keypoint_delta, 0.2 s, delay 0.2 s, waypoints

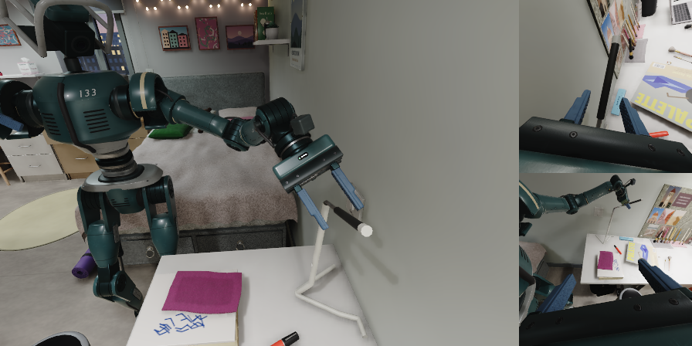R -588 130 521, 87 50 -7, 12 -33 -94, 110. L 120 247 322, 46 59 -66, -87 47 -18, 52. Camera 655, -2 46 89, 100 4 0

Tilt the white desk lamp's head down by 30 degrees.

R500500500 L510512488537479505460521489
